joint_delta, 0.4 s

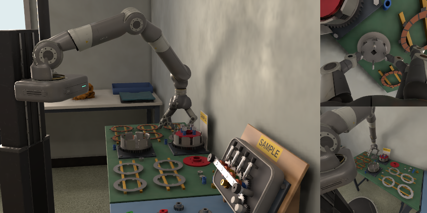R joints -34 64 20 77 -40 50 -122, 507 470 60, 0 0 -100, -99 14 0, 65, tips 0 -45 170, 30 105 172, 0 43 172, -30 105 172. Torso joints 929. Base. Camera 1012 -1365 594, -31 93 -22, 95 32 -1

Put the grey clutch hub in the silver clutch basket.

R513429495580528481582485t500519495i500491504m500470490r500491504
